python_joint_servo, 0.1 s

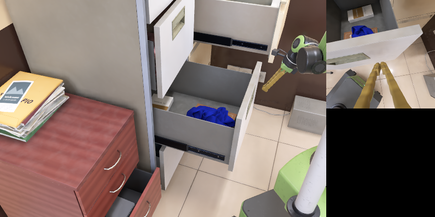R joints 21 30 164 24 80 -70, 566 -97 221, 30 30 -90, 72 -70 0, 0. Torso joints 46. Camera -339 740 1112, 71 -26 -66, -37 -93 -3
arm.servo_j([0.373, 0.521, 2.854, 0.416, 1.388, -1.216])
arm.gripper.move(0.000)
torso.move(0.046)

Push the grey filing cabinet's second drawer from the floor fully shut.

arm.servo_j([0.365, 0.523, 2.852, 0.413, 1.385, -1.208])
arm.gripper.move(0.001)
